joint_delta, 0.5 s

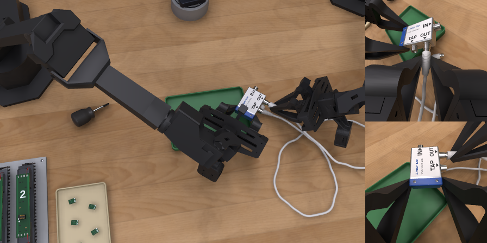R joints 43 48 62 52 76 74, 359 18 54, -49 58 -65, 74 67 3, 44. L joints 33 29 95 56 64 36, 366 93 58, -34 -67 -66, -63 68 -37, 12. Camera 647 -209 863, -36 11 -93, 28 96 0

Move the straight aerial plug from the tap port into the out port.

R499500500500488495496 L513558365384629735496
